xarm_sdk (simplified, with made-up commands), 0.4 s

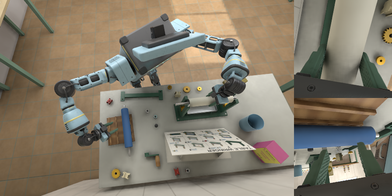R 279 -485 975, -5 77 -64, -100 -7 0, 49. L 537 112 1084, -14 -23 -96, -87 50 1, 54. Base. Camera 578 -397 1962, -31 21 -93, 59 81 -2
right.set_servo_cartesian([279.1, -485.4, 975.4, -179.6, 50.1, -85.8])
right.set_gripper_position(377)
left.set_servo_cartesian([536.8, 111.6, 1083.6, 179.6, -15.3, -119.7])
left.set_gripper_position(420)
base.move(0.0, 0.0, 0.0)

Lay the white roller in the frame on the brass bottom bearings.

right.set_servo_cartesian([278.8, -485.3, 975.4, -179.6, 50.1, -85.8])
left.set_servo_cartesian([535.3, 111.9, 1030.5, 179.4, -16.5, -119.6])
left.set_gripper_position(343)
base.move(0.1, 0.0, 0.0)
